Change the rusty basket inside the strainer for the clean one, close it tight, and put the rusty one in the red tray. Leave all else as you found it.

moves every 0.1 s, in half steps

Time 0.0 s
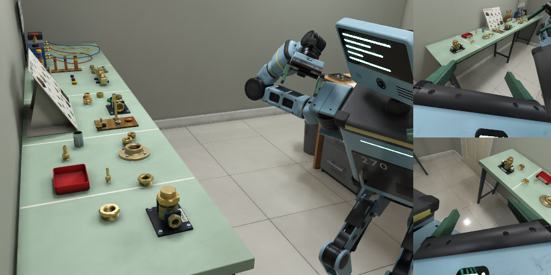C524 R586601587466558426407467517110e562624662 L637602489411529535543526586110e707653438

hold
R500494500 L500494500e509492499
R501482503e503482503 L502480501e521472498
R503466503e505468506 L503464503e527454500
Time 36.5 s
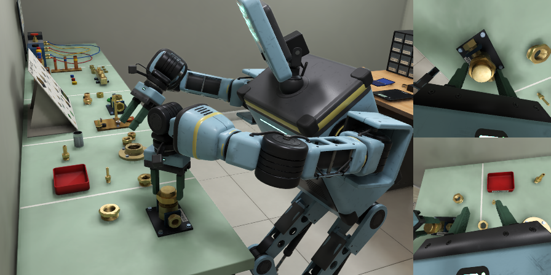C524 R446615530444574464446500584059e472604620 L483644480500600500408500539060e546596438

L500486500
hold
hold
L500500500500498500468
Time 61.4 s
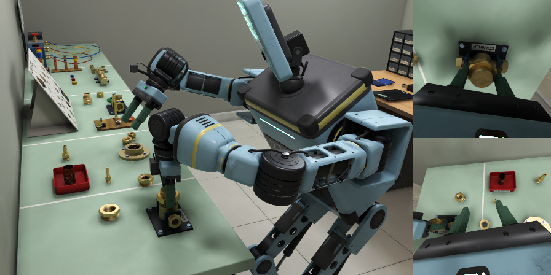C524 R448614529444575463445500583060e472603619 L484648480500600501515501401054e546605436

L497502501496566499500
L497502501498530499515
hold
hold
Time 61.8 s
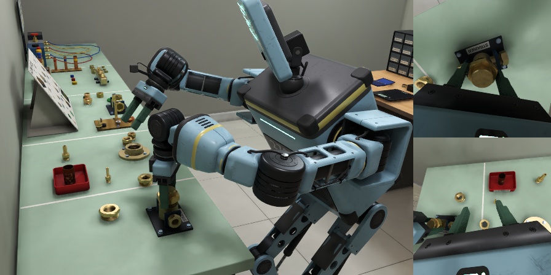C524 R448614529444575463445500583060e472603620 L483648480500600501483501401068e545605436

hold
R500500500 L501498498498492499500
L501498498500454500500
L500500500499412502500
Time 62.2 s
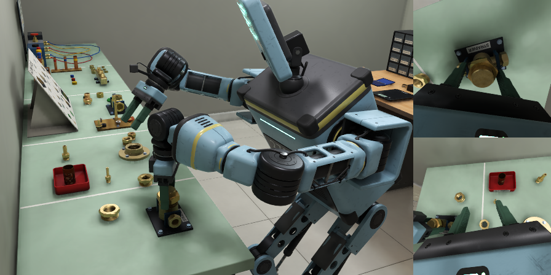C524 R448614529444575463445500583060e472603620 L483648480500600500497500400069e545605437

L500500500499392502500e503488499
L500500500499388502500
L500498500500388500500
L500500500502388501500
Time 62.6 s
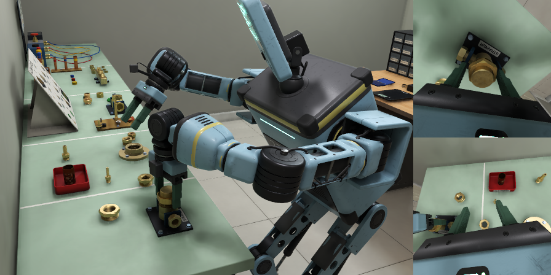C524 R448614529444575463445500583060e472603620 L483648480500600500571500430069e545603437

L500500500501388503500
L501500498499388502500
L500500500500388500500
L500500500502390501500
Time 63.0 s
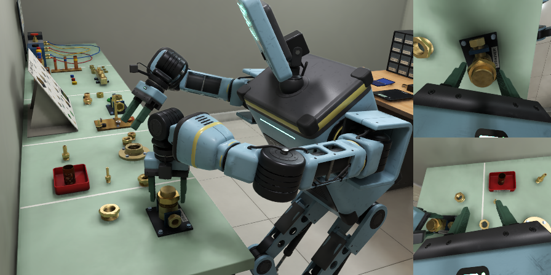C524 R448614529444575463445500583060e472603620 L483648480500600500600500506069e545603437

L500500500499390502500e503490499
L500500500499388502500
L500500500499388502500
L500500500499390502500
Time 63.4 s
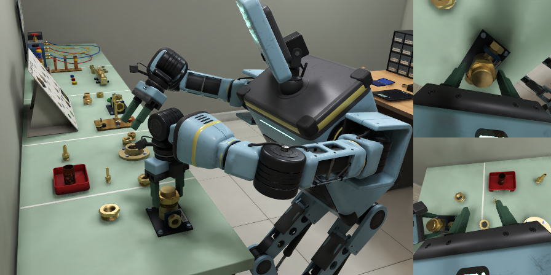C524 R448614529445575463445500583060e472603619 L483648480500600500563500578069e546601437

L500500500502390501500
L500500500502388501500e503486499
L501500498499388502500
L500500500499388502500
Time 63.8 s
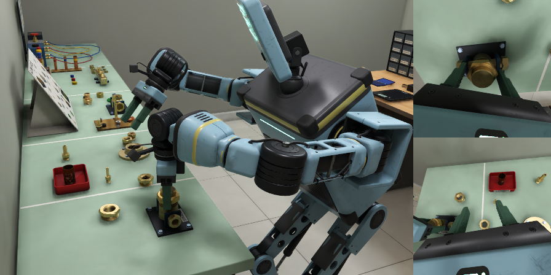C524 R448614529444574463445500583060e472603619 L483648480500600500485500599069e546599437

L500502500500390500500
L500500500502388501500
L500498500499388502500
L500498500499388502500
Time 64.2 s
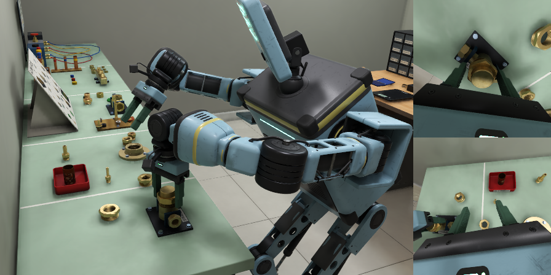C524 R448614529445575463445500583060e472603619 L483648480500600500416500555069e546598437

L499500502499390502500
L500500500502392501500e501484503
L500500500502410501500
L501500498500430500500
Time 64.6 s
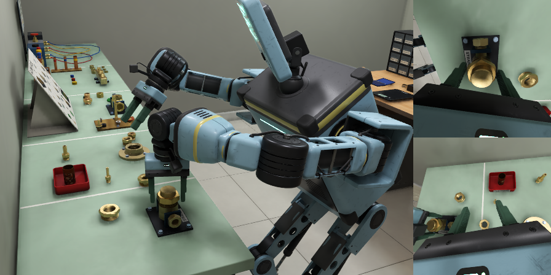C524 R448614529444575463445500583060e472603619 L483648480500600500402500481069e547595437

L500500500500462500500
hold
hold
L500500500500500500471
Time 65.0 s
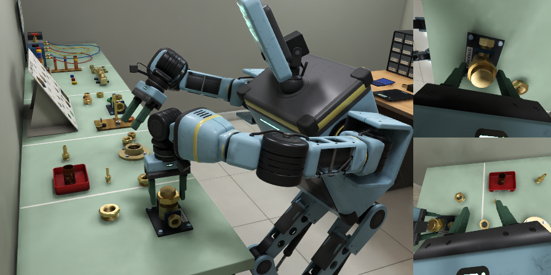C524 R448614529444575463445500583060e472603619 L483648480500600500406500465069e547595437

hold
hold
hold
hold
hold
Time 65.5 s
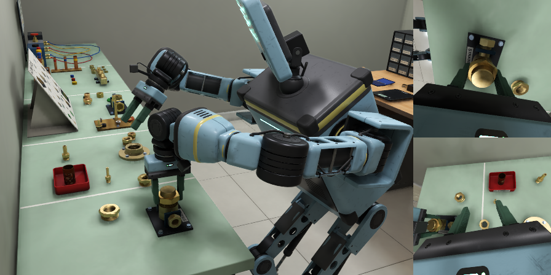C524 R448614529444575463445500583060e472603619 L484648480500600500406500465054e547595437

L498500499500546500500
L498500499500590500500
L498500499500606500500
L498500499498608499500
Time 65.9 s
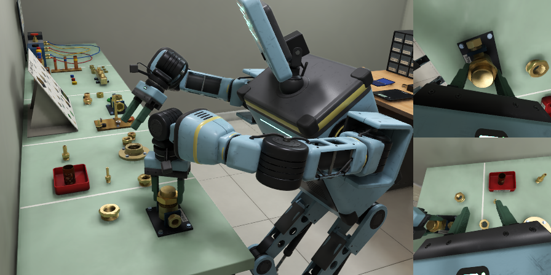C524 R448614529444575463445500583060e472603619 L484648480500600500403500526054e546597437

L498500499498610499500
L498500499499608497500
L498500499499608497500
L498500499499608497500
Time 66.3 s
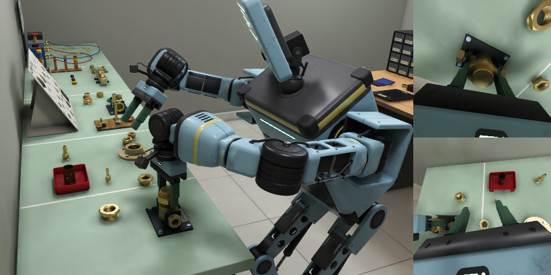C524 R448614529444575463445500583060e472603619 L484648480500600501451499587054e546599436

L498500499499608497500
L498500499498608499500
L498500499498608499500
L498500499498608499500
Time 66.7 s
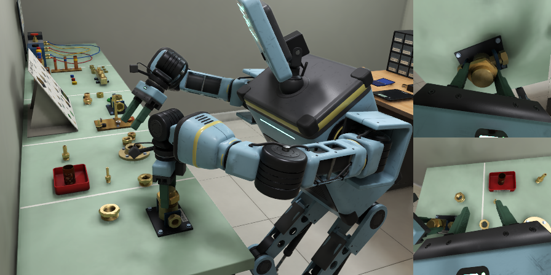C524 R448614529444575463445500583060e472603619 L484648480500600501529499596054e546601436

L497500501496608499500
L497500501496608499500
L497500501498610499500e499498502
L497500501500610500500
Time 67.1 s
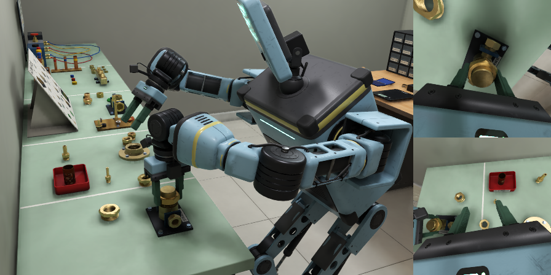C524 R448614529445575463445500583060e472603619 L484648480500600500589499546054e546602436

L497500501500608500500
L499500502500608500500
L499500502500608500500
L499500502498608499500
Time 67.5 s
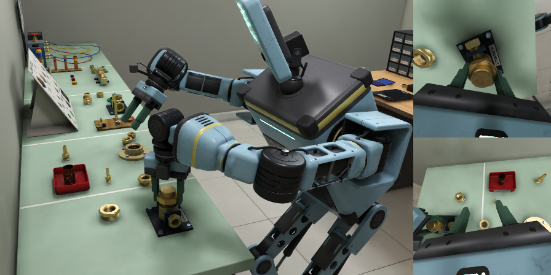C524 R448614529445575463445500583060e472603619 L483648480500600500595500468054e546603436

L499500502498608499500
L499500502499606497500
L499500502499606497500
L499500502499608497500
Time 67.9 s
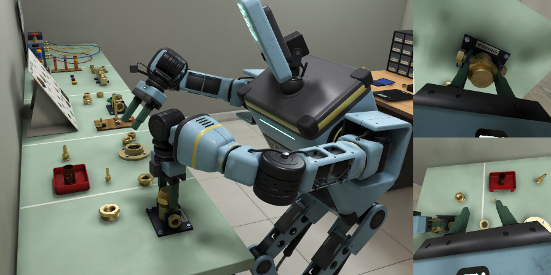C524 R448614529444575463445500583060e472603619 L483649480499600501543501410054e546605436

L499500502499608497500
L499500502499600497500
L499500502498568499500
L499500502498528499515
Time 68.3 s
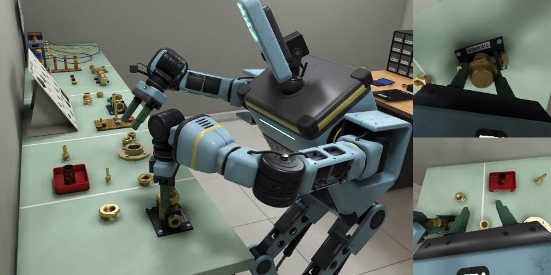C524 R448614529445575463445500583060e472603619 L483649480500600501485501401054e545606436

L500500500498508499500
hold
hold
hold
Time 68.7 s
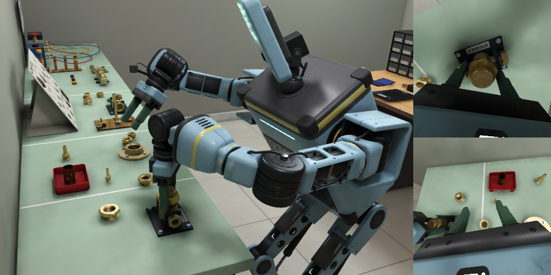C524 R448614529445575463445500583060e472603619 L483649480500600501483501401069e545606436

L500500500498500499500
L500500500498492499500
L500500500500454500500e499488502
L500500500499412502500
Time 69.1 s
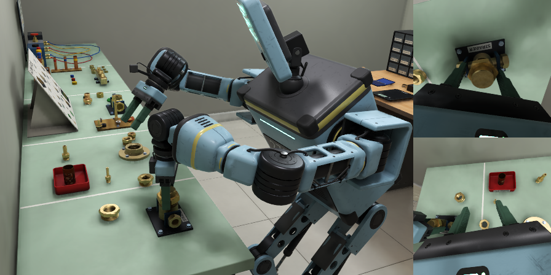C524 R448614529444574463445500583060e472603619 L483648480500600500506500400069e545605437

L500500500499392502500
L500502500502388501500
L500500500502390501500
L500500500500388500500
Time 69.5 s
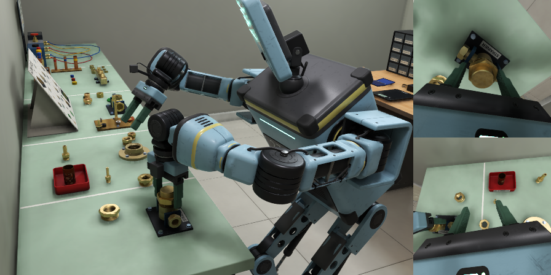C524 R448614529445575463445500583060e472603620 L483649480500600500578500437069e545604436

L500500500499388502500
L500498500499390502500
L501498498499388502500e503490499
L500500500502388501500
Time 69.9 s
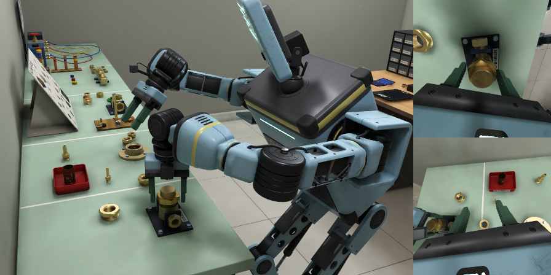C524 R448614529445575463445500583060e472603620 L483649480500600500599500516069e545603437

L500502500501390503500
L500500500499390502500
L500500500500388500500
L500500500502388501500e503490499
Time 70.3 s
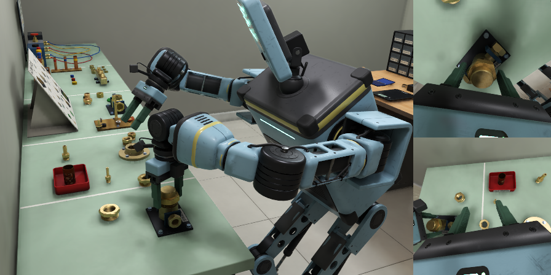C524 R448614529444575463445500583060e472603619 L483649480500600500554500584069e546602437

L500500500499390502500
L500498500499388502500
L499500502499390502500
L500500500500390500500
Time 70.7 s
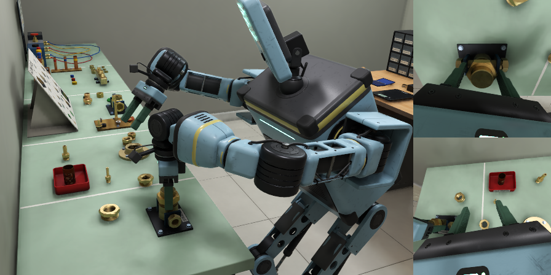C524 R448614529444575463445500583060e472603619 L483649480500600500475500597069e546600437

L500500500502388501500
L501500498501388503500e505488497
L501500498499388502500
L500500500500388500500
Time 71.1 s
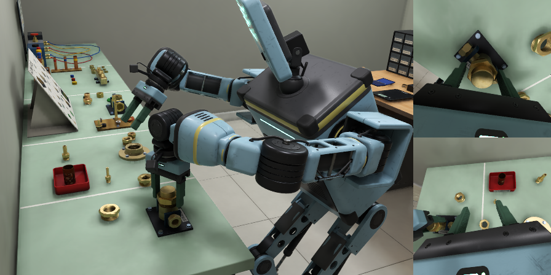C524 R448614529444574463445500583060e472603619 L483649480500600500411500546069e546598437

L500500500500388500500
L500500500499392502500
L500500500499410502500
L500500500502432501500
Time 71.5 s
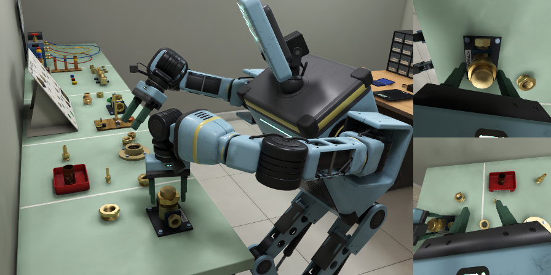C524 R448614529444575463445500583060e472603619 L483649480500600500403500475069e546597437

L500500500502462501500
L500500500500488500500
hold
L500500500500500500471
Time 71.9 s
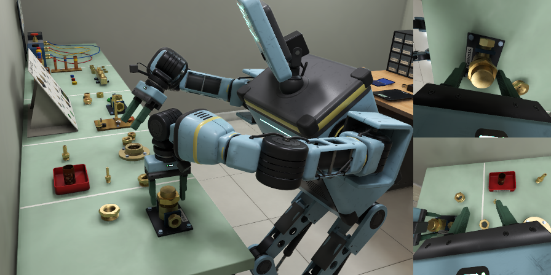C524 R448614529444575463445500583060e472603619 L483649480500600500406500465069e546597437

hold
hold
hold
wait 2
L498500499500548500500e499494502
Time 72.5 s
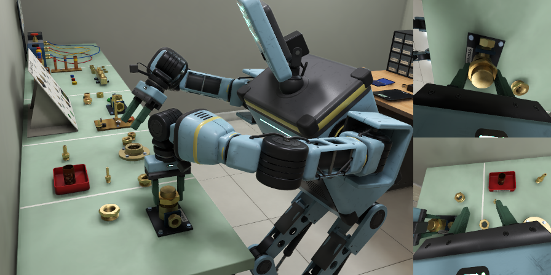C524 R448614529444575463445500583060e472603619 L484649480500600500406500465054e546597437

L498500499500594500500
L498500499498610499500
L498500499499612497500
L500500500499612497500
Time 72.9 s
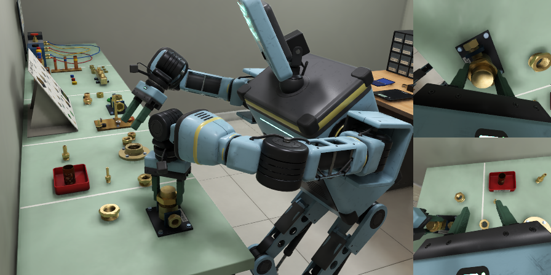C524 R448614529444575463445500583060e472603620 L484649480499600500408499538054e546598437

L500500500499612497500
L500500500499614497500
L500500500499612497500
L500500500497612497500
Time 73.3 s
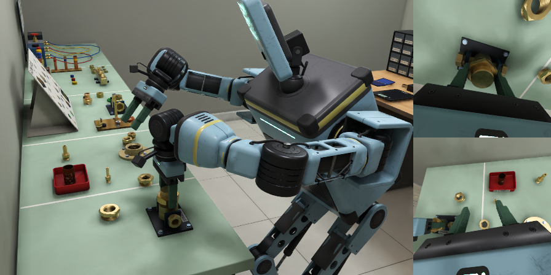C524 R448614529444575463445500583060e472603620 L483649480499600501467499594054e546600436

L500500500497610497500
L498500499496612499500
L498500499496612499500
L498500499498612499500
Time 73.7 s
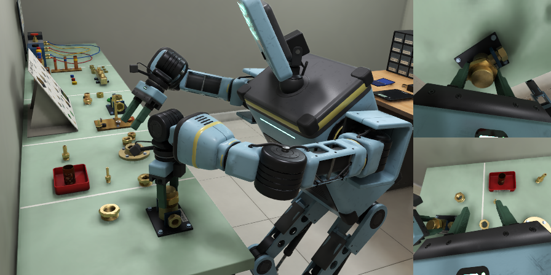C524 R448614529444575463445500583060e472603620 L484649480500600501547499588054e546602436

L498500499497612501500
L498500499497610501500
L499500502498610499500
L497500501498612499500
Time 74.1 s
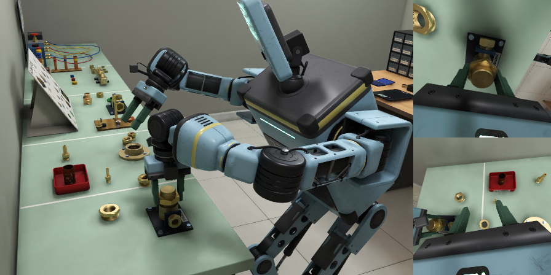C524 R448614529444575463445500583060e472603620 L484649480501600500597499524054e546603436

L499500502500612500500
L499500502500612500500
L499500502500612500500
L499500502500612500500
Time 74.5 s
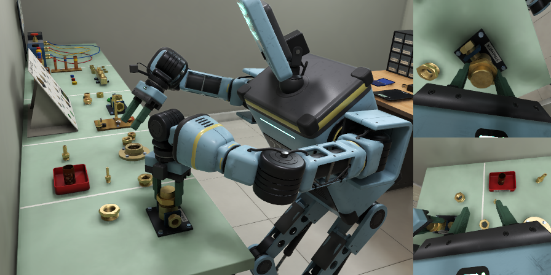C524 R448614529444575463445500583060e472603620 L483649480500600500583500445054e546604436

L499500502499614497500
L499500502499612497500
L499500502499606497500
L499500502498572499500
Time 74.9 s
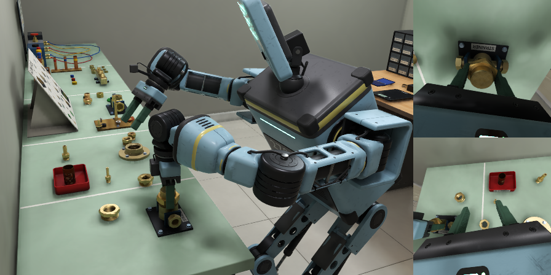C524 R448614529444575463445500583060e472603620 L483649480500600501516501401054e545606436

L499500502498534499515
L499500502498512499500
hold
hold
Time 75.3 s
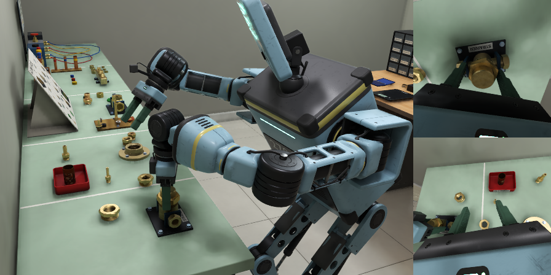C524 R448614529444575463445500583060e472603620 L483649480500600500500500400069e545606437

L501500498500492500500
L501500498500454500500e500492500
L500500500500412500500
L500500500499392502500
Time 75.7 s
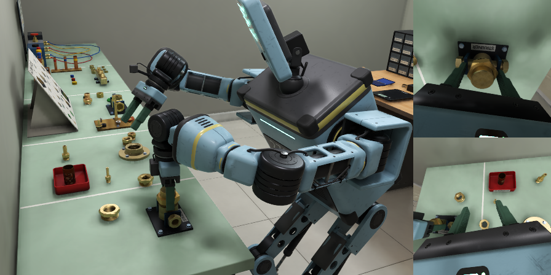C524 R448614529445575463445500583060e472603619 L483649480500600500533500406069e545605437

L500500500499388502500
L501500498502388501500
L500500500502390501500e503490499
L500500500499388502500
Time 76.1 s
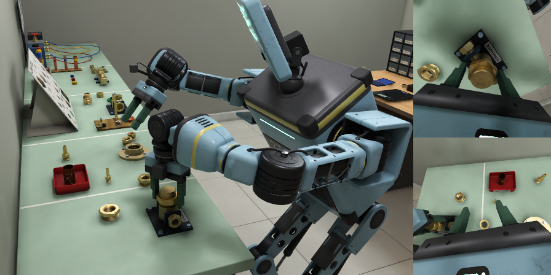C524 R448614529445575463445500583060e472603619 L483649480500600500592500461069e546604436

L500500500499390502500
L500502500500388500500
L500500500502388501500
L500498500499390502500
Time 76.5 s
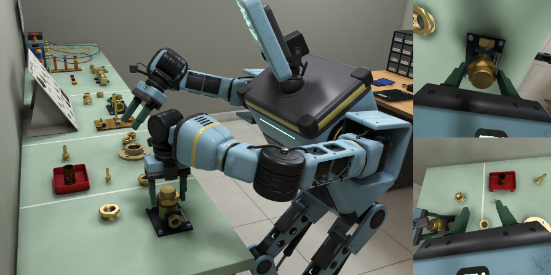C524 R448614529445575463445500583060e472603620 L483649480500600500591500542069e546603437

L500500500499390502500
L500500500499390502500e499490502
L500500500501390503500
L500498500501390503500
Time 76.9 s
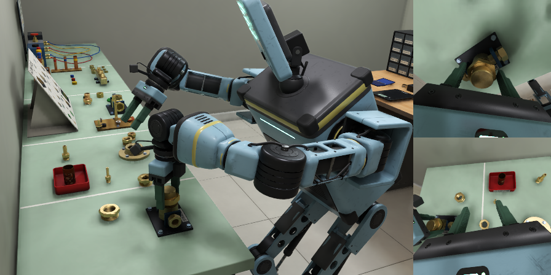C524 R448614529444574463445500583060e472603620 L483649480500600500531500595069e546601436

L500502500500390500500
L500500500500390500500
L500500500500388500500e500488500
L500500500501388503500
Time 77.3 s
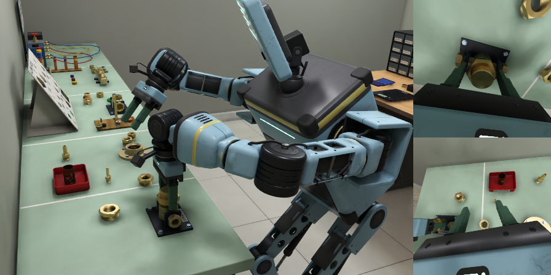C524 R448614529445575463445500583060e472603620 L483649480500600500450500587069e546600437

L500500500499396502500
L500498500500432500500
L500500500500470500500
L498500499500492500500
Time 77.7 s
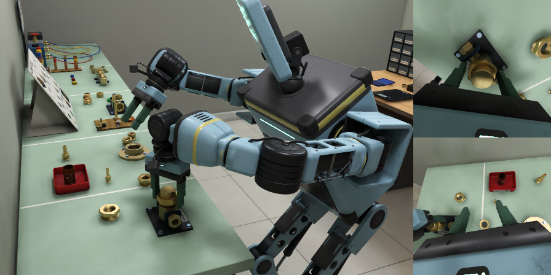C524 R448614529444575463445500583060e472603619 L483649480500600500413500550069e546599437

hold
L500500500500500500500
L502500501500500500471
hold
